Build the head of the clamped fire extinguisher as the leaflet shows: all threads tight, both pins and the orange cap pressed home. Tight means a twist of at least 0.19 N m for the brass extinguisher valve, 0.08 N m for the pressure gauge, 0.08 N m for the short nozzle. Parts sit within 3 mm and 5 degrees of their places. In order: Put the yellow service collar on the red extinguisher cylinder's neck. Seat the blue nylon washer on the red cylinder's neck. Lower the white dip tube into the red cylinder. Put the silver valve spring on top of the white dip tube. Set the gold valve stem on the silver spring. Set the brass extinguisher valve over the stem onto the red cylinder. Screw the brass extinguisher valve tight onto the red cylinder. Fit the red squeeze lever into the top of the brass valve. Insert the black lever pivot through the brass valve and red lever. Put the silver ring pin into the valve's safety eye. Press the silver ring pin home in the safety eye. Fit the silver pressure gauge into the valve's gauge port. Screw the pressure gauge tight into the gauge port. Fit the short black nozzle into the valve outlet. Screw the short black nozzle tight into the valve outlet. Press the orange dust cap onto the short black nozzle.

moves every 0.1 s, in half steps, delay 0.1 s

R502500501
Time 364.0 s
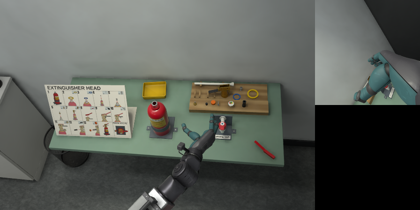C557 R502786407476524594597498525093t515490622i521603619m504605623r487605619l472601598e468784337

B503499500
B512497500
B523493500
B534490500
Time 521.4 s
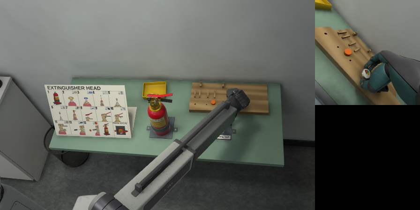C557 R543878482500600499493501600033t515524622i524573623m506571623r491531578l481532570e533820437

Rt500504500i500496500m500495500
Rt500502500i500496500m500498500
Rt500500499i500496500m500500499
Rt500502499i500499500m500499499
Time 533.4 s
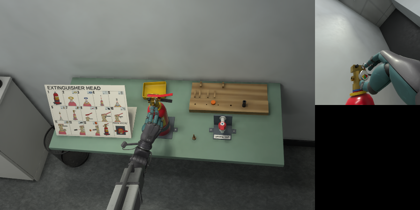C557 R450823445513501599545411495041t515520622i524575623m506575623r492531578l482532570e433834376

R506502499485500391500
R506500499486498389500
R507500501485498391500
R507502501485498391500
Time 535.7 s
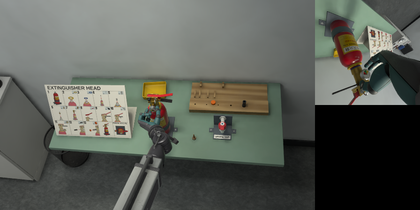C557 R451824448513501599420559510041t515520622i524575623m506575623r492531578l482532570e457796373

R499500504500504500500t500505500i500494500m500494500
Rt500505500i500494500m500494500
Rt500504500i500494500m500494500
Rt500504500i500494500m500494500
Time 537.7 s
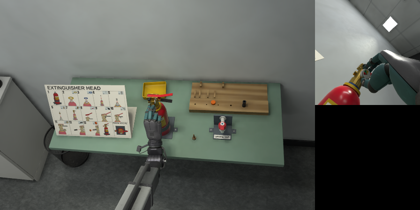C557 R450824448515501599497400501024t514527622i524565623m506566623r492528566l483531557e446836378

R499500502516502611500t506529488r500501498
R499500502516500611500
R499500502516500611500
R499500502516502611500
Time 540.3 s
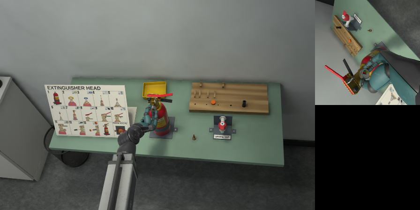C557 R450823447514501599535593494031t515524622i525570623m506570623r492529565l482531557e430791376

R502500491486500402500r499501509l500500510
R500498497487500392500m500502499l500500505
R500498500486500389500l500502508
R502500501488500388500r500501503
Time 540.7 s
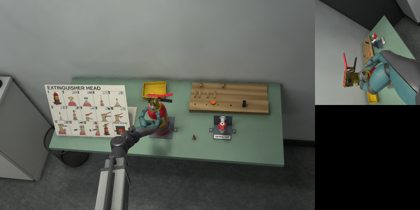C557 R450823445513502599589544487041t515520622i524576623m506576623r492530573l482531565e420802376

R502502501486500386500r500501503
R502502501486500386500r500501502
R503502503488500388500r500501501l500501502
R503502503488500388500
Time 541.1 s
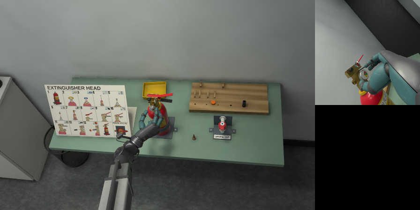C557 R450823445513501599591461488041t515520622i524576623m506576622r492531577l482532570e419822377

R503502500486500386500
R503502500485500388500
R504502501485500388500
R506504499486498386500
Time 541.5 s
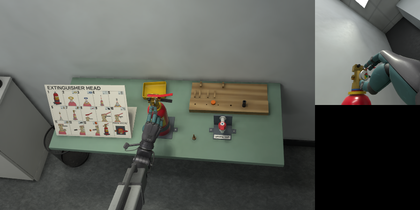C557 R450823446514501599531405497041t515520622i524576623m506576622r492532578l481533570e433835376

R506502499485498388500
R504502501485498388500
R504502501485498388500
R506502499485498388500
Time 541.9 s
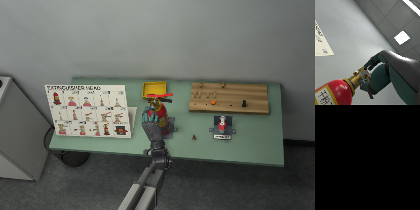C557 R450824446514501599450414508041t515520622i524576623m506576622r492532578l481533570e452832374

R506500499485498388500
R506500502483500387500
R508500506484500389500
R507500511486500402500
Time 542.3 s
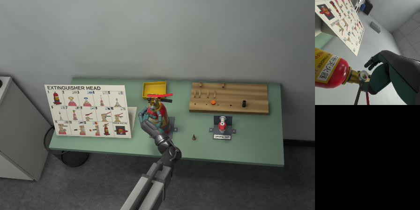C557 R450824446514500599403482514041t515520622i524576623m506576622r492532578l481533571e462816372

R506498515488500419500
R504498511492500453500
hold
R502500501498500499500
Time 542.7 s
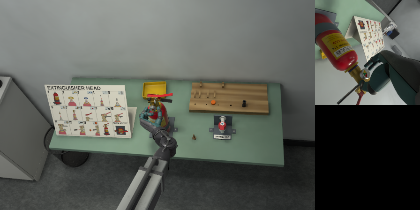C557 R451823448514500599406531513041t515520622i524576623m506576622r492532578l481533571e461803373

hold
Rt500501500i500495499
R500502503499500502500t500504500i500492499m500496500
Ri500493500
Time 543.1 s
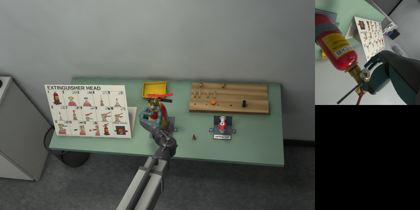C557 R451823448514500599406531513039t515520622i524573623m506576622r492532578l481533571e461802373

R500500503499502502500t500504500i500497500m500496500
Rt500504500i500497500m500496500
Ri500495500
Rt499504500i500501500m500496500
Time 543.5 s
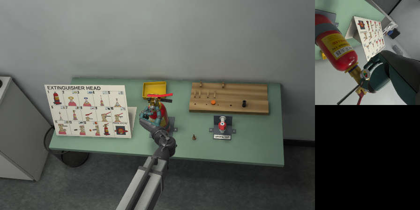C557 R450823448515501599406531514029t516525622i524568623m506570622r492532578l481533571e460802373

Rt499499500m500496501
R502500501500500503500
R502502501504500527500t500505499i499496500m500499500
R502502501508500557500t501517495i499490498m500494497r500499497l501499498
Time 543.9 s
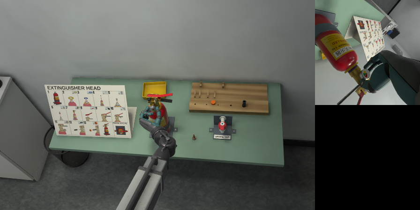C557 R450823448515501599405527514029t515524622i524569623m506567624r492532578l481533571e460802373

R502502501512500584500t503524492i498486497m500490495r500499496l502499496
R502500501514500601500t504526491i498487497m500488495r500499496
R502500501516502608500t505528489i498486496m500488495r500499496l502500496
R502502501518502609500t505529488i498485496m499487495r500499496l502499496
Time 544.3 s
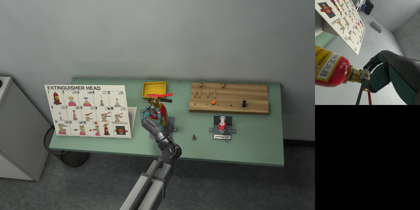C557 R450823448514502599408463514024t514527622i523566623m506566622r492531574l483532567e463815374

R500502500518502609500r500499496l501499496
R499502502518502609500t505529488r500499496l501499496
R499502502516502611500r500499496l501499496
R499500502516502611500r500499496
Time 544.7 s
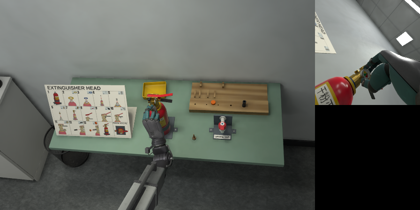C557 R450824448514502599465406507024t514527622i524566623m505566622r492529570l483530561e453832376

R499500502516502611500r500499496l500500498
R499500502518502609500t506529488r500500496
R499500502515502609500
R499500502515502609500r500500497l500501499
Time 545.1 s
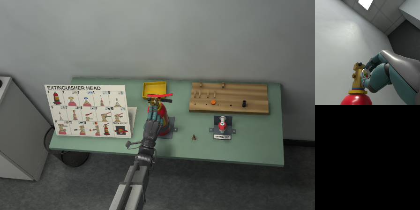C557 R451824448514501599545411494024t514527622i524566623m505566623r492528566l483530558e435836379

R499500502516502611500
R499500502516502611500
R499498502515502609500
R499498502514502611500
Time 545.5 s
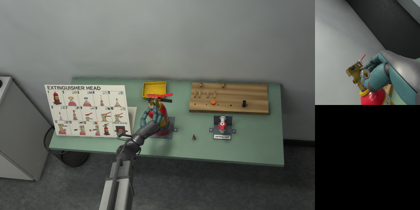C557 R451824449515501599595473486024t515528621i524566623m505566623r492528564l483531557e420824381

R499498502514502611500
R499498502515502609500
R502500501516502608500t504527489i498482495r499501498
R502500501516502608500
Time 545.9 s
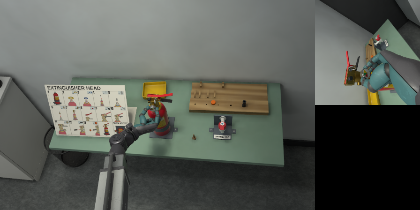C557 R450824449516501599583554486024t515528621i524567623m505567623r492528564l483531557e418805380

R502500501513502595500
R502500501511500578500
R502500501506500546500
R500500500502500517500
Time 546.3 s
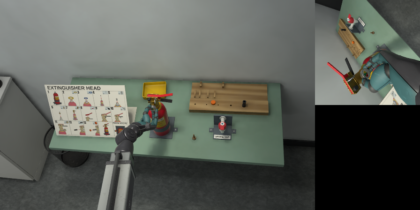C557 R450823449516501599534594493023t510529621i526566623m505567623r492529564l483531556e428792378

Rt511526489m500485494
hold
Rt510521492i496486496m500488495r500500499
Rt504508498i498495499m500495498
R498502499t499500500i500501500m500501500r499500500l499500500
Rt500499500r499500500l499500500
Rr500500499l501500500
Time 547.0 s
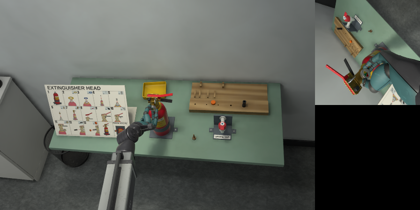C557 R450823449516501599531595494025t510529621i526567623m505569623r492529564l482531556e429791377

Rt500499500i499500500m500501500r501500500l501500500
Rt500497500i500501500m500502500
Rt501493500i499505500m500506500r500500503l501500504
Rt503493501i499507500r499501507l500500504
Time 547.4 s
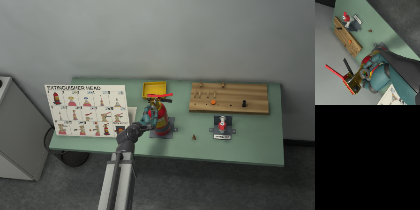C557 R450823448516501599531595494030t510526621i526570623m505571623r492529564l482531556e429791377

Rt504495501i498505500m501503500r499500505l500501507
Rm501501500r499502509l500501509
Rt502500500i499500500r500501504l500500506
Rr500501503l500500505
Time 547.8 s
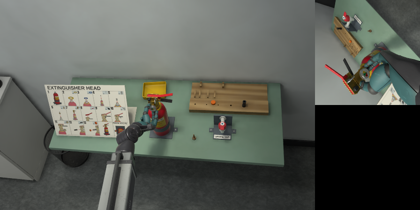C557 R450823448516501599531595494041t514520622i524576623m506575623r491530574l482531565e429791377

R504498501t501500500r500501503l500501502
Rl500501502
Rl500501502
Rr500500501l500501503
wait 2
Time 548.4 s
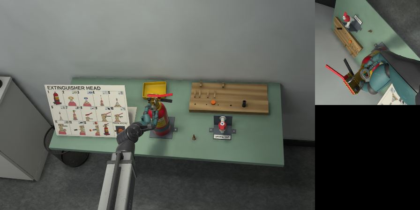C557 R450823448516501599531595494041t515520622i524575623m506575623r491531578l482532570e429791377

R499500479
R492502463500498500500
R464514471497494500500
R449528490496490499500
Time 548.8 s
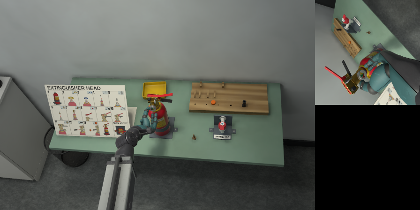C557 R448824443515501599531595494041t515520622i524575623m506575623r491531578l482533570e429791373

R503540490492492491500
R573546482488496480500
R614544486487498474500
R621538497487496472500
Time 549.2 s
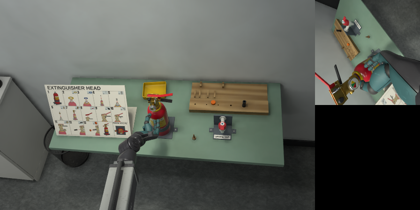C557 R453832440511507599541591489041t515520622i524575623m506575623r491531578l482533570e430796370

R623536504487496469500
R624532502487496469500
R622526488485496470500
R612516472487498474500
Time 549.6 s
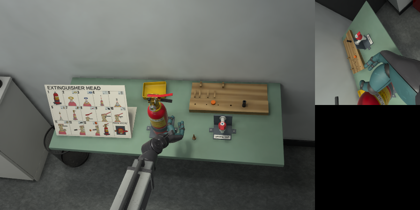C557 R479840440509514599560578483041t515520622i524575623m506575623r491531578l482533570e447804373

R584506462491502482500
R553500460494504488500
R526498474
R509498492498502499500
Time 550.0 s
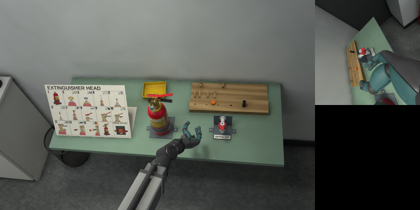C557 R494842432511519598570569479041t515520622i524575623m506575623r491531578l482533570e459806368

hold
hold
B501500500
B508501500
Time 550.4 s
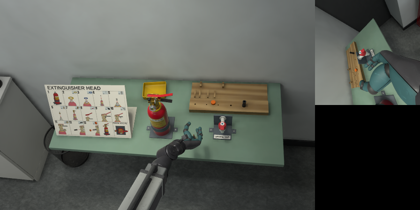C557 R495841432511519597569569478041t515520622i524575623m506575623r491531578l482533570e459805367

B521503500
B535505500
B546507500
B552508500
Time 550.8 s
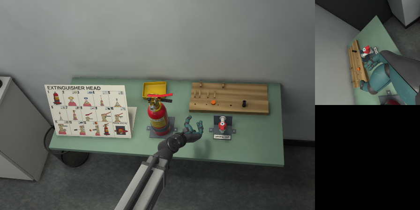C557 R497841442511519597569569478041t515520622i524575623m506575623r491531578l482533570e461806376

B552507501
B547506501
B537505500
B524504500
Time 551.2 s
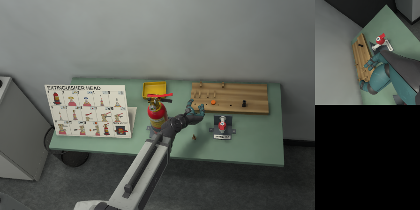C557 R500842465511520597569569478041t515520622i524575623m506575623r491531578l482533570e464805398

hold
hold
hold
hold
